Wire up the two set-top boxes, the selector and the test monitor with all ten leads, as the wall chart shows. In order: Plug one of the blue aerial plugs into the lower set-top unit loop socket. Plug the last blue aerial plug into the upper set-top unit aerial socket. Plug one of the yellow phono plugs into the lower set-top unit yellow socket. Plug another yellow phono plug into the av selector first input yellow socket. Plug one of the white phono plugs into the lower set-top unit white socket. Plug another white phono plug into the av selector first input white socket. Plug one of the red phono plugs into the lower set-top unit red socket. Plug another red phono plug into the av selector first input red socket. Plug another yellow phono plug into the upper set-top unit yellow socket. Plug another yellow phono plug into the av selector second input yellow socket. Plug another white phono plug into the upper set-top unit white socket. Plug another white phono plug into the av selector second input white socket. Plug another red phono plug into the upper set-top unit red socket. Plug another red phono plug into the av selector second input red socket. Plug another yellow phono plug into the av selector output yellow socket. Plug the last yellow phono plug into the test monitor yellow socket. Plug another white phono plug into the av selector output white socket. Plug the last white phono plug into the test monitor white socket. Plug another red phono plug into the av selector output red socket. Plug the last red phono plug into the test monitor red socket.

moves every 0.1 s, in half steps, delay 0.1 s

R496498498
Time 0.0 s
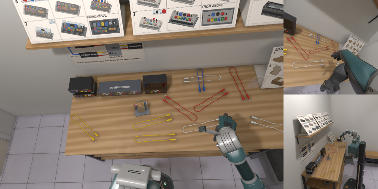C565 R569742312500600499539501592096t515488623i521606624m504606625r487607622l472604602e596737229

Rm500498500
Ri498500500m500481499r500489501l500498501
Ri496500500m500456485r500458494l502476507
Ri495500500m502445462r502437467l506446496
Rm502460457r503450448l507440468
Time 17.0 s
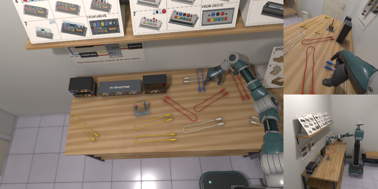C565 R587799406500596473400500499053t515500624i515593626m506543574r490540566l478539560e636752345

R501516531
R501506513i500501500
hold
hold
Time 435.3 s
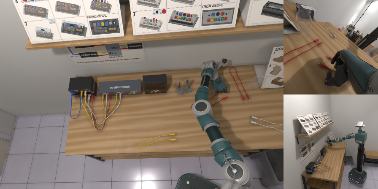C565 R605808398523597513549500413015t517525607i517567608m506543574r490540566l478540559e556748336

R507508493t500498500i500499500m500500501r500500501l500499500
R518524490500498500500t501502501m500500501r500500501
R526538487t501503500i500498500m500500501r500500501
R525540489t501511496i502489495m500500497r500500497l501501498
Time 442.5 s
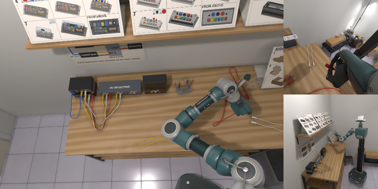C565 R611754341534592520551500414001t518535606i519556608m507545563r490543556l478542551e516731306

hold
R500498497 B502502499
B507505497
B512509494
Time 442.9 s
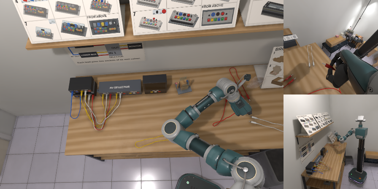C565 R611754341534592519551500414001t518535606i519556608m507545563r490543556l478542551e514731306

B518513492
B523517490
B527520488
B531523485
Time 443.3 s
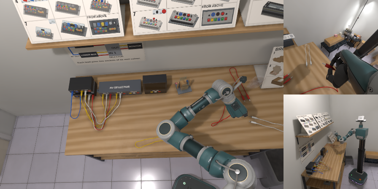C565 R603754337534592519548500412001t518535606i519556608m507545563r490543556l478542551e506731305

B536527483
B540530481
B543532480
B547534478
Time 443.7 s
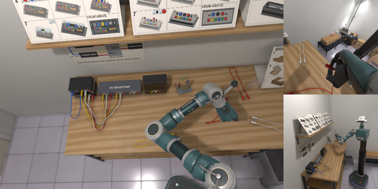C565 R589754331535592517543500410001t518535606i519556608m507545563r490543556l478542551e491731304

B550536477
B553538476
B555540475
B557542473
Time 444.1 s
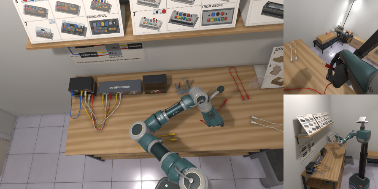C565 R571754324536592514537500407001t518535606i519556608m507545563r490543556l478542551e471731304

B559543473
B560543472
B560543472
B560543472
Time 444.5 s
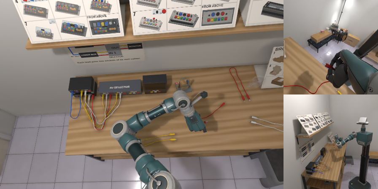C565 R549754318538592511529500404001t518535606i519556608m507545563r490543556l478542551e448731306

B560543473
B560543473
B558543473
B557541473
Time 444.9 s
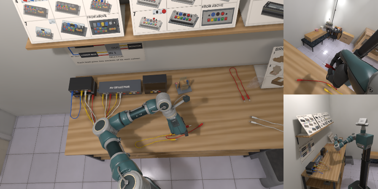C565 R527754314538592508521500402001t518535606i519556608m507545563r490543556l478542551e426731310

B554539474
B552538476
B549536478
B546534479
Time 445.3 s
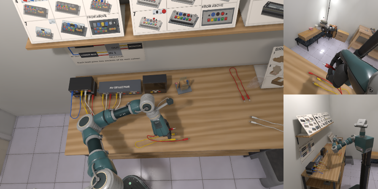C565 R507754311539592505514500401001t518535606i519556608m507545563r490543556l478542551e406731316

B543531480
B539529482
B534525484
B530522486
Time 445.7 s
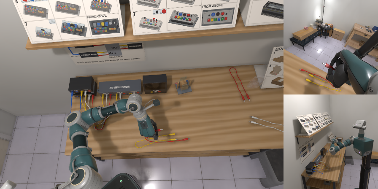C565 R492754311539592503509500400001t518535606i519556608m507545563r490543556l478542551e391731320

B525519488
B521516490
B516512492
B511508495
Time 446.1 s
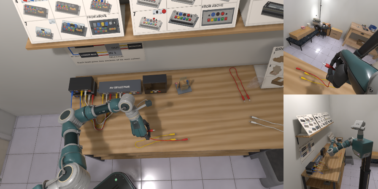C565 R484754310539592502506500400001t518535606i519556608m507545563r490543556l478542551e383731323

B505504497
hold
hold
hold
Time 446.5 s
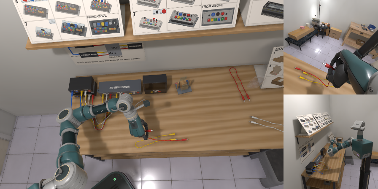C565 R483754310539592502505500400001t518535606i519556608m507545563r490543556l478542551e383731324

hold
hold
hold
R502498496e498472513
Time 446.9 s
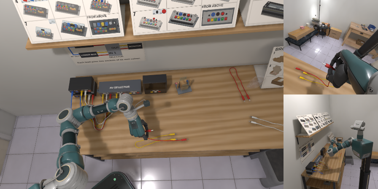C565 R483754310539592502505500400001t518535606i519556608m507545563r490543556l478542551e382731323

Re489438523
R500498497e484416527
Re487410525
R500498497e495414521
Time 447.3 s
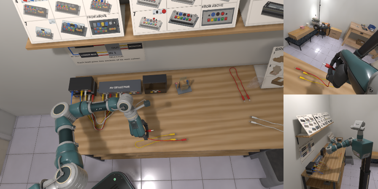C565 R483754310539592502505500400001t518535606i519556608m507545563r490543556l478542551e379715328

Re500412518
R502498496501500499500e505416514
Re511416512
Re515420508
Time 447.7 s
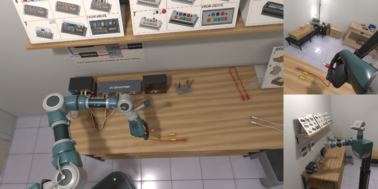C565 R483754310539592502505500400001t518535606i519556608m507545563r490543556l478542551e380697331

R500498497e521422505
R500496497499502499500e525426504
Re528428502
R490502501503496500500e514440495
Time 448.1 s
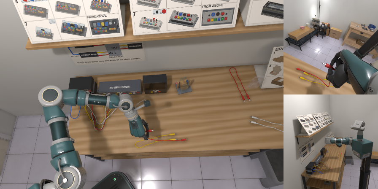C565 R483754310539592501505499400001t518535606i519556608m507545563r490543556l478542551e384680332

R467508511504486502500e480458483
R434514525508472503500e445470469
R402520537511460506500e419468452
R384526545514452509500i501494496e415462442
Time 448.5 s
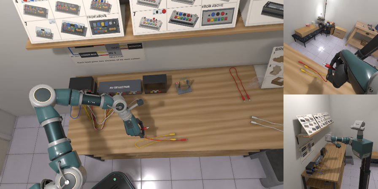C565 R470757316535593513524505403001t518535606i519556608m507545563r490543556l478542551e374671325

R383530546512450511500t501507497i502493496e432450440
R386530546511448512500t501508496i502492495e463432444
R387528548509448513500t501510495i502491495e491422451
R385528549509448513500t501511495i501490494e506428462
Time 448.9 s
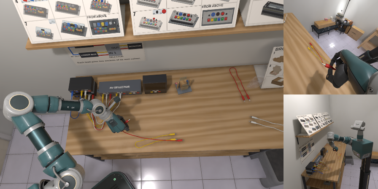C565 R445763328519593531557515419000t518535606i520556608m507545563r490543556l478542551e364658313

R385528549508448515500t502512494i501489493e513444472
R390528548508452515500e514462482
R403528547506456513500e507484493
R414528548504460513500e488508495
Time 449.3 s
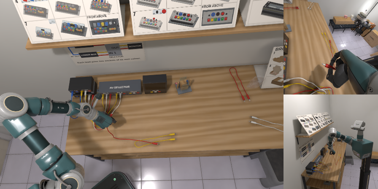C565 R422770339497592538579526445000t517535606i520556608m507545563r490543556l478542551e365650308

R415532552501460513500e464534492
R406540563502456514500e455550495
R404548573501452516500e464558505
R409552579499452514500e482558519
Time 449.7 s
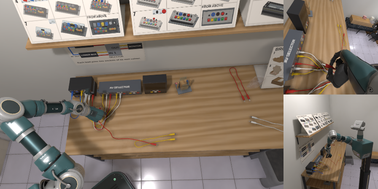C565 R402779352477591535590534472000t517535606i520556608m507545563r490543556l478542551e357660307

R421550574498458513500e492556524
R434542564499466511500e501548526
R451532547500474508500e507534523
R467520532500482506500e505528517
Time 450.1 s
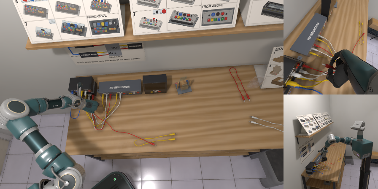C565 R387789366462589525591541495000t517535606i520556608m507545563r490543556l478542551e356669311

R482510516500490503500i501489494
Rt502507497i500492496
R499498499501498501500t502504498i500495498
hold
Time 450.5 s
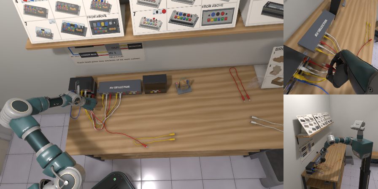C565 R385790369459588523591542499000t518535606i519556608m507545563r490543556l478542551e356671312

hold
hold
hold
hold
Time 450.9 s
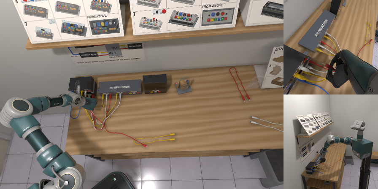C565 R385790369459588523591542499001t519535606i519556608m507545563r490543556l478542551e357671313

R502498496
hold
hold
hold
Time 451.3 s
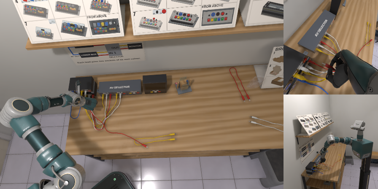C565 R385790369459588523591542499001t519535606i519556608m507545563r490543556l478542551e357671313

hold
hold
hold
hold
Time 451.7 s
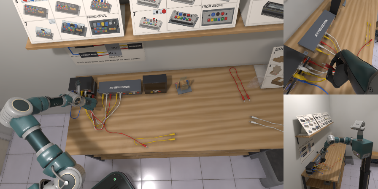C565 R385790369459588523591542499001t519535606i519556608m507545563r490543556l478542551e357671313

hold
hold
hold
hold
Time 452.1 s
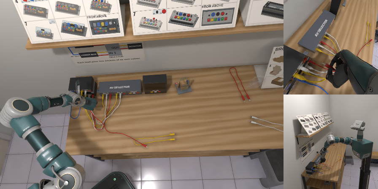C565 R385790369459588523591542499001t519535606i519556608m507545563r490543556l478542551e357671313

hold
hold
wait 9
R494508508499500499500e498518504
R488518519499498499500t499505498i501495497e497532508
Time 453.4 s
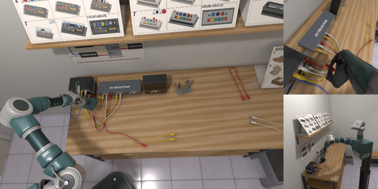C565 R384791370459588523591542499001t519535606i519556608m507545563r490543556l478542551e357672313

R481526530e498542513
R477528534497496500500e505542517
R484524536e512536519
R491514535t501504498e515530519
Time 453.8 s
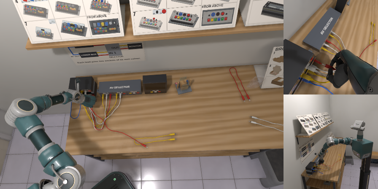C565 R380797377459589520591542500001t517535606i519556608m507545563r490543556l478542551e357679316

R497504527e515518516
R499500517e512514513
Re507508507
hold
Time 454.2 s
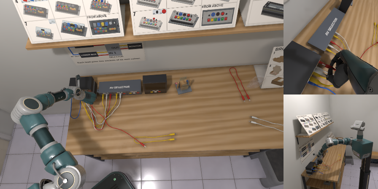C565 R380798382459589520591542500001t517534606i519556608m507545563r490543556l478542551e360681318

hold
R500498497
hold
hold
hold
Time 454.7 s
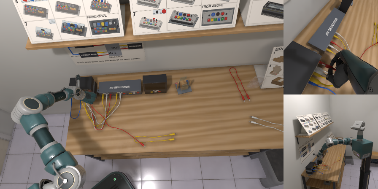C565 R380798382459589520591542500001t517534606i519556608m507545563r490543556l478542551e360681318

hold
hold
hold
hold
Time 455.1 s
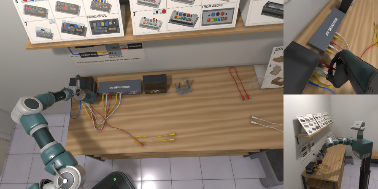C565 R380798382459589520591542500001t517534606i519556608m507545563r490543556l478542551e360681318

hold
hold
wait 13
R499498501497508500500e504508504
R497498505497514500500
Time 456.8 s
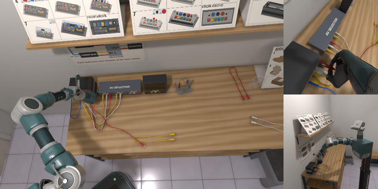C565 R380798382459589520591542500001t517534606i519556608m507545563r490543556l478542551e360682319

R500498508497512500500e507512507
R500498508
R501496510
R501498507
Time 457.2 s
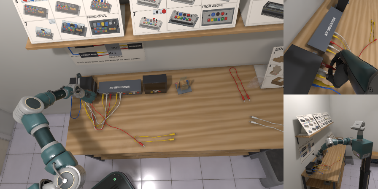C565 R380798384460589522590542493001t517534606i519556608m507545563r490543556l478542551e361683320

R498498507
R500498506e499516501
Rt502505498
R497498503t503506497i501494496
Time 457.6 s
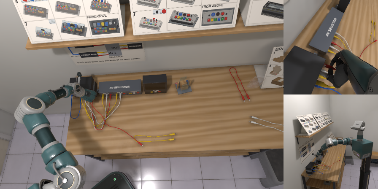C565 R380798386460589521591542493001t517535606i519556608m507545563r490543556l478542551e360685320

Rt503507497i501493496
R499498501t503508496i502492495
Rt503511495i502489494
R498496507t504518490i504483489m500500501r500499501l500500501
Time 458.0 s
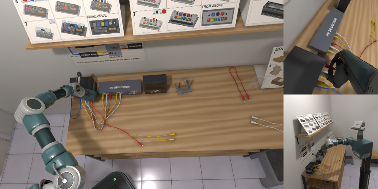C565 R380798386460589521590542493000t517535606i519556608m507545563r490543556l478542551e360685319

R495496512t504521488i504481487
R495496518t505521487i505480486r500500499
R498496518m500500499r500501499l501500500
R498496518
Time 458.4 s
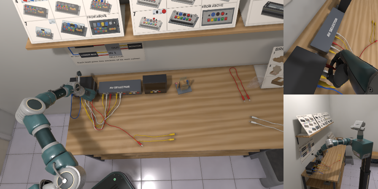C565 R379798387460589521591542492000t517536605i519556608m507545563r490543556l478542551e361687320

R499496520
hold
R498496513
hold
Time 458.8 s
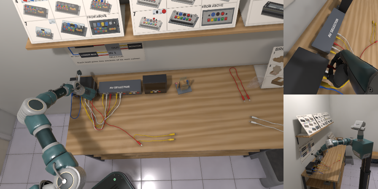C565 R379798389460589521590542492000t516536605i519556608m507545562r490543556l478542551e361688320

hold
R498496510t505519488
R500498500t503510495i502490494
R499498490500500500500t500499500i500499500
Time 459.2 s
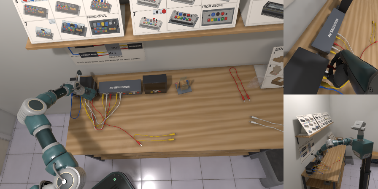C565 R379798389460589522590542492000t516536605i519556608m507545562r490543556l478542551e361687320

R501498489i500501500
Rt500499500i500502500
Rt500498500
R499498493t500497500i500503500
